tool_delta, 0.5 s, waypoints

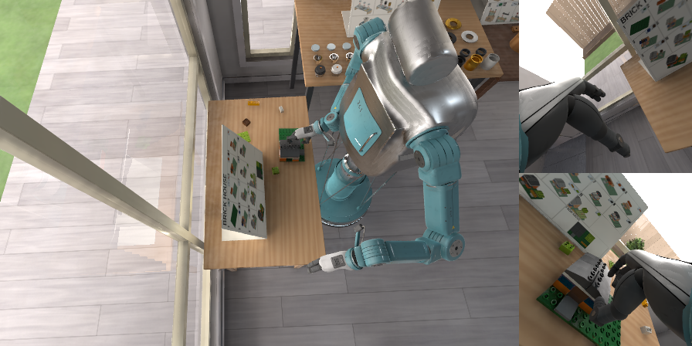R 152 1263 667, -28 96 0, -96 -28 -4, 30, tips 16 16 107, 16 78 107, 6 44 74. L 208 1050 81, 0 100 0, 97 0 26, 96, tips 15 12 123, 21 -106 124, 4 -106 125. Base. Camera 1332, -2 93 37, 100 2 0

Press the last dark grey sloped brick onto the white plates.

R500503507500500500501t500500500i500500500m500500500 L500500500 B500500500
